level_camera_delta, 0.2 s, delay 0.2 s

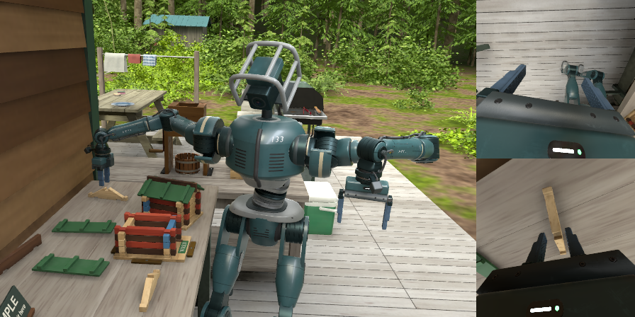R -573 641 1714, 0 100 0, 20 0 98, 37. L 364 484 1048, 0 100 0, -96 0 28, 110. Base. Camera 722, 1 29 96, 100 -4 0

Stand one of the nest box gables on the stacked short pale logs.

R499537500 L500500500 B500500500
